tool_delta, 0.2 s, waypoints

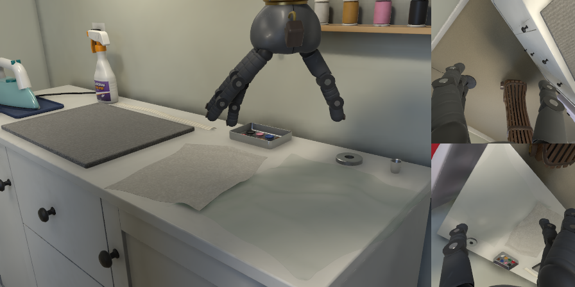R 90 160 556, 0 100 0, -100 0 -3, 126, tips 0 -76 145, 23 101 130, 0 74 147, -23 101 130. L -695 84 863, 0 100 0, 100 0 3, 126, tips 0 76 145, 23 -74 147, 0 -74 147, -23 -74 147. Camera 314, -1 34 94, 100 4 0

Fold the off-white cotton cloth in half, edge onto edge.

R500500500t500505500i500502499m500495500r500502499
